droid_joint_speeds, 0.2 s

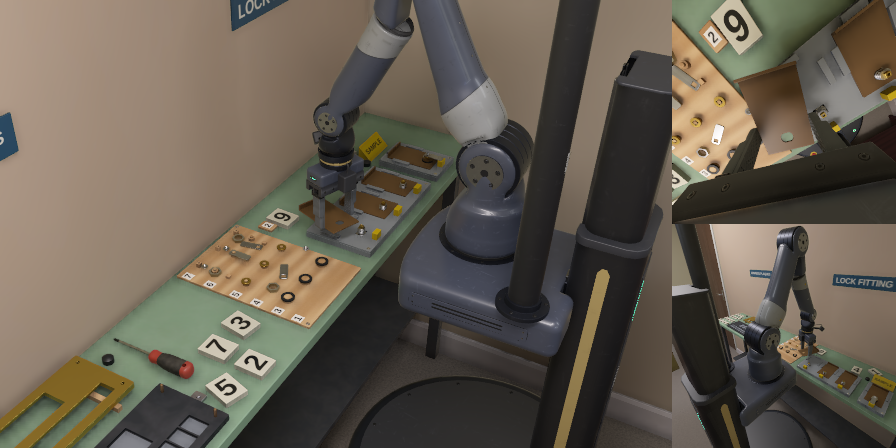R joints 0 34 118 1 28 21, 368 4 72, -1 1 -100, -37 -93 0, 68. Torso joints 473. Base. Camera -260 1253 1008, 37 -74 -57, -89 -46 2

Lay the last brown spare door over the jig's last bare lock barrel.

[0.53, 0.06, 0.18, -0.02, -0.24, -1.19, 0.47, 0.000, 0.000, 0.000, 0.00]
